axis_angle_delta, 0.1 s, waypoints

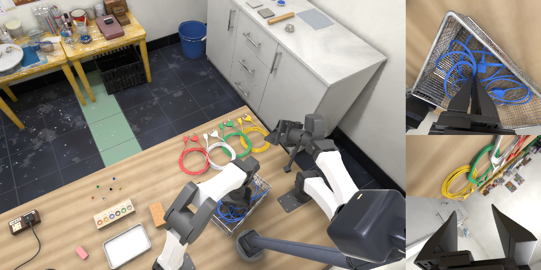R 283 -298 111, 84 14 -52, 16 86 48, 75. L 172 -2 36, -16 -2 -99, 70 -71 -10, 5. Camera -99 274 1039, 48 -30 -83, -50 -87 2

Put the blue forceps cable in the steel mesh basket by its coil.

right position: 0.0 0.0 0.0
left position: -0.3 0.9 -0.7; rotation: 0.14 -0.06 -0.99 10.1; gripper: 0.2
